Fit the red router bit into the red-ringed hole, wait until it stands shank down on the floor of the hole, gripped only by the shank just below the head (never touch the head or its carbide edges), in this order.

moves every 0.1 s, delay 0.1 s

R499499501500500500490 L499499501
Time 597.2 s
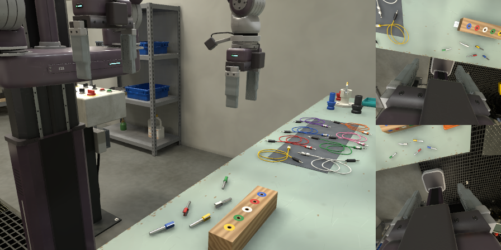C517 R463519391499600500441500419094e419413415 L534541433500600500441500420094e495437466

R504504502502503500500
R513511503504507501490
R522520504508512502500
R528528506511516502490
R529533506513519502500
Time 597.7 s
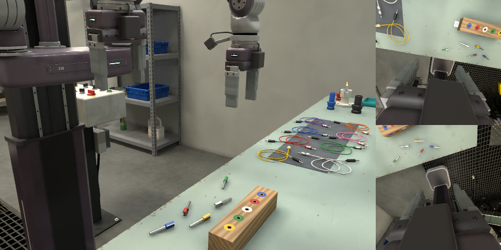C517 R471528393497599511428506431064e430420409 L534541433500600500441500420094e495437466

R527535506514520502490
R524535506514521501500
R523535505513521501490
R522536505513520501500
R522537504513520501490
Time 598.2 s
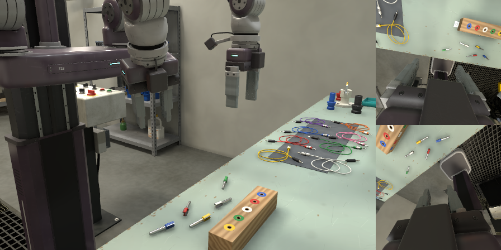C517 R484545396500594534409514461044e444435400 L534541433500600500441500420094e495437466

R521538503513521502500
R520539503513521502500
R519541503513521501500
R518543502513520501500
R514542502511518501500
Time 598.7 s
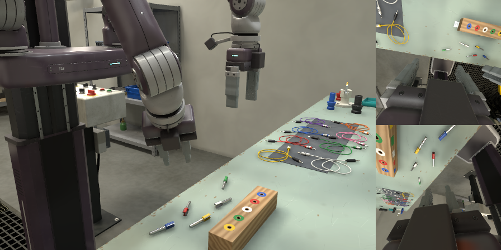C517 R496569398513582555401512504034e454466388 L534541433500600500441500420094e495437466

R510537501509514500500
R506529500505509499500
R502520500
R500511501500502499500
hold
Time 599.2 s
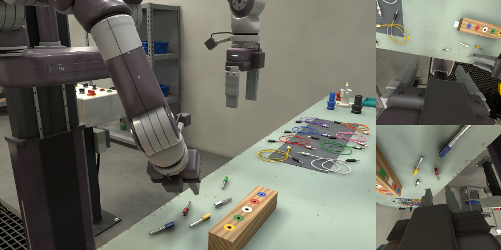C517 R499583398520577560402511519034e455482386 L534541433500600500441500420094e495437466

hold
hold
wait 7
R500503503500500500490
R500509505
R500513505
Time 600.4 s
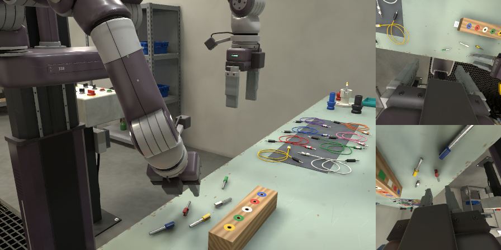C517 R500585399521577560403511520024e455483386 L534541433500600500441500420094e495437466

R500513504
R500511503
R500508501
R499505501
R499502500
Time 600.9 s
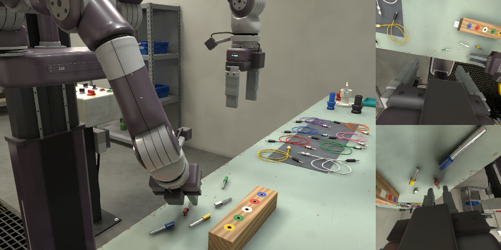C517 R500591400521577560403511520024e455489387 L534541433500600500441500420094e495437466

R499501500
hold
hold
hold
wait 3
R499499501500500500476
